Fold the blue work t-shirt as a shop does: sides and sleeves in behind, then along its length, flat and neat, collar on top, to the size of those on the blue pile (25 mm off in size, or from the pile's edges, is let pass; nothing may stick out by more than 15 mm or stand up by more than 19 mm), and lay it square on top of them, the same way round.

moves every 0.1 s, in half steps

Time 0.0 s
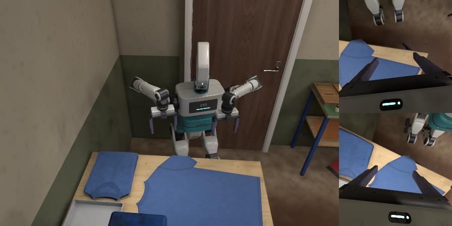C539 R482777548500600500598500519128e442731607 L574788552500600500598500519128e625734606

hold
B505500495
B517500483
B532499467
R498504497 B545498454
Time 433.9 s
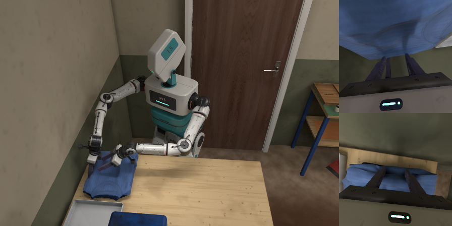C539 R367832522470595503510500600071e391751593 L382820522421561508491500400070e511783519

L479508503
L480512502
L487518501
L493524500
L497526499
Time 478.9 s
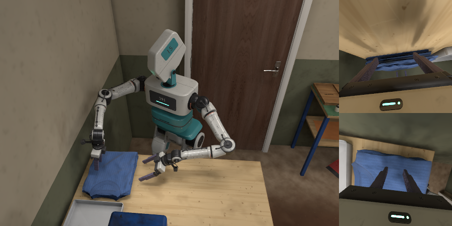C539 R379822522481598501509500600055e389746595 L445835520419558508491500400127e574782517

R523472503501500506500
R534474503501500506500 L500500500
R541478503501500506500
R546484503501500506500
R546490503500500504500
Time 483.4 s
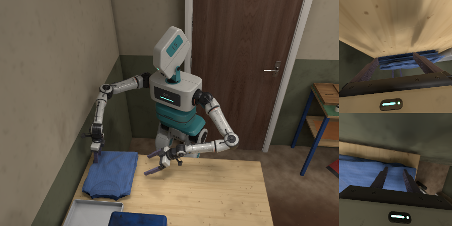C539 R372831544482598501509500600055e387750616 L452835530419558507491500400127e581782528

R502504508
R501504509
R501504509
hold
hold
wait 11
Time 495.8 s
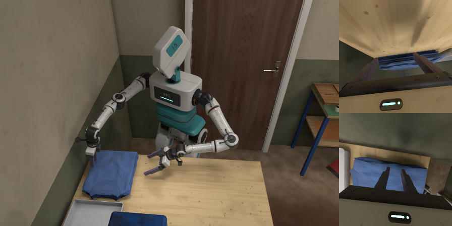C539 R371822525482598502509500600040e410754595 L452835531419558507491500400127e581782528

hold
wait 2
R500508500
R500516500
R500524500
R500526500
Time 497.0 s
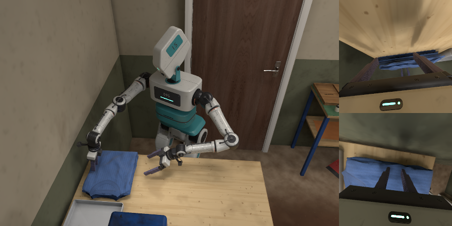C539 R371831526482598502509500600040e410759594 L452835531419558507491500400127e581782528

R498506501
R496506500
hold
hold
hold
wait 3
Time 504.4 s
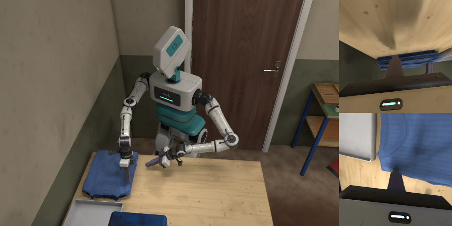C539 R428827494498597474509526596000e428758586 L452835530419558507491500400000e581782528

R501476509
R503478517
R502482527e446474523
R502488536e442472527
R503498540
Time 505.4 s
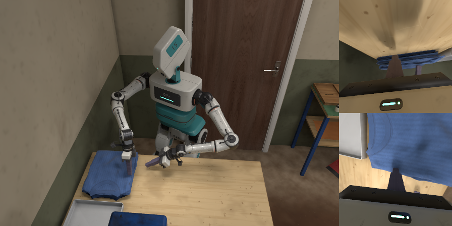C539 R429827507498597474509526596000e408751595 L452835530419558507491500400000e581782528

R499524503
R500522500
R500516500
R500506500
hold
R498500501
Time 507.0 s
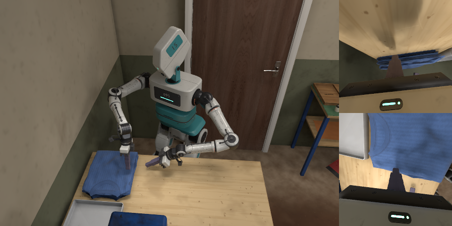C539 R427818511498597474509526596000e404746599 L452835531419558507491500400000e581782528

hold
hold
R501492506501500502510 L506490499499500498511
R501480513502500503519 L513480499501500497525
R500472519500500504500 L518470499500500496500
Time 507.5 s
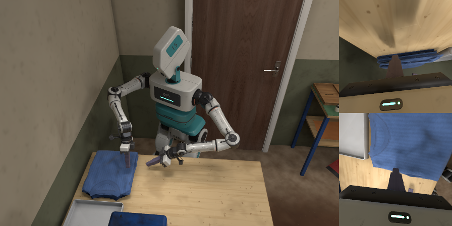C539 R427816513496597475509525596001e404745600 L454832530419559507491500400000e582781528

R499470522500500504533 L519466500500500496540
R497466523502502503500 L522466498500500496533
R498464524503502505515e497468511 L524464497499500494528
R499460526503502505500 L527460498500500493500
R498460529503502505516 L528458500500500493516
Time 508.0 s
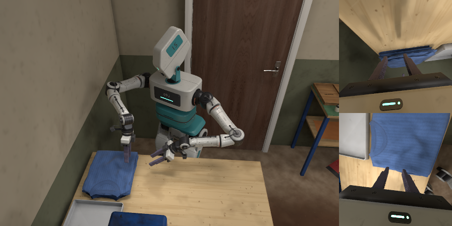C539 R427806520491597476509524597058e401737604 L461822530423563507491500400068e587774529

R498458529501502506500 L531460501499502491500
R498456529502500508516 L532462500500502488515
R497456530504502507500 L535462500499500487500
R497458530504502507515 L535462500499500487514
R499458531503502505500 L535462500499500487500
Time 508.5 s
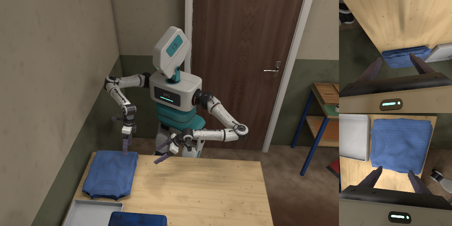C539 R426794528484596479509523597095e400730608 L470811530431572506491500400103e592767530

R500458528503502505514e502468515 L535464500499500487511
R499460526503500505500e504468514 L532468500499500487500
R499462526503500505511 L532470500499500487508
R498466524503502505500 L531472501500500488500
R499468522503502505508 L528476500498500489506
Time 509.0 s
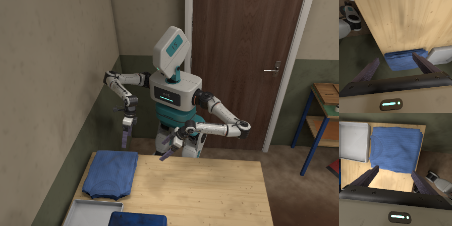C539 R426783535479596481509521597127e400722612 L479802530439579505491500400128e594762531

R500472519 L523480500499502491500
R499478514502500503500 L520482502500502493500
R498488508 L512490500500500496500
hold
R500500500
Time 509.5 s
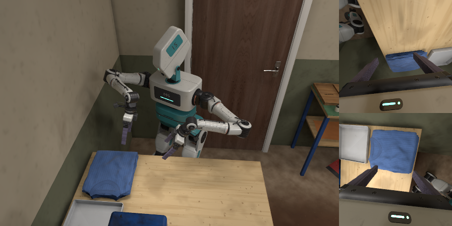C539 R426779538478596482509520598128e401720613 L483799530443582505491500400128e595760531

hold
hold
hold
hold
hold
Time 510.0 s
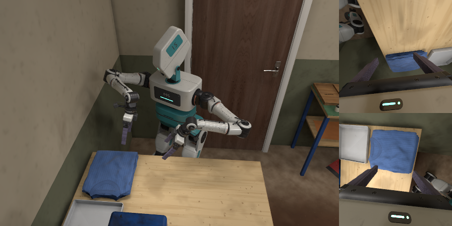C539 R426779538478596482509520598128e401720613 L483799530443582505491500400128e595760531

hold
hold
hold
hold
hold
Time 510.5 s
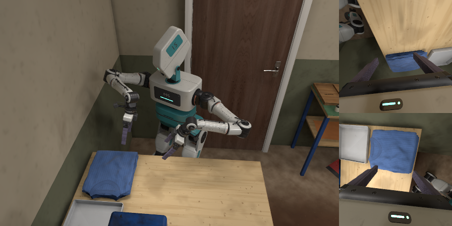C539 R426779538478596482509520598128e401720613 L483799530443582505491500400128e595760531

done
